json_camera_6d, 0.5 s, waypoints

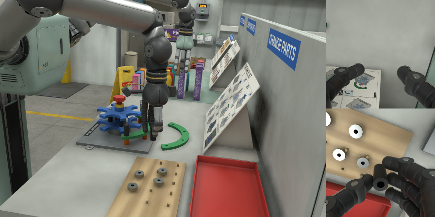R -27 61 887, -6 94 33, -25 -34 91, 14, tips 0 -17 144, 23 11 146, 0 15 147, -23 12 146. L 90 -186 1365, -6 94 33, 16 -31 94, 41, tips 0 30 145, 23 -102 129, 0 -28 146, -23 -100 131. Base. Camera 495, 6 -94 -34
{"right": {"position": [-0.027, 0.061, 0.887], "rotation": [-0.967, 0.031, -0.253, -0.248, -0.337, 0.908], "gripper": 0.014, "thumb": [0.000, -0.017, 0.144], "index": [0.023, 0.011, 0.146], "middle": [0.000, 0.015, 0.147], "ring": [-0.023, 0.012, 0.146]}, "left": {"position": [0.090, -0.186, 1.365], "rotation": [-0.985, -0.109, 0.132, 0.160, -0.314, 0.936], "gripper": 0.041, "thumb": [0.000, 0.030, 0.145], "index": [0.023, -0.102, 0.129], "middle": [0.000, -0.028, 0.146], "ring": [-0.023, -0.100, 0.131]}, "base": [0.000, 0.000, 0.000]}

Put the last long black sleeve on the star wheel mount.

{"right": {"position": [-0.058, -0.029, 1.060], "rotation": [-0.967, 0.030, -0.254, -0.249, -0.344, 0.905], "gripper": 0.000, "thumb": [0.000, -0.015, 0.144], "index": [0.023, 0.012, 0.146], "middle": [0.000, 0.012, 0.146], "ring": [-0.023, 0.012, 0.146]}, "left": {"position": [0.090, -0.186, 1.366], "rotation": [-0.985, -0.108, 0.132, 0.160, -0.313, 0.936], "gripper": 0.041, "thumb": [0.000, 0.030, 0.145], "index": [0.023, -0.102, 0.130], "middle": [0.000, -0.028, 0.146], "ring": [-0.023, -0.104, 0.128]}, "base": [0.000, 0.000, 0.000]}
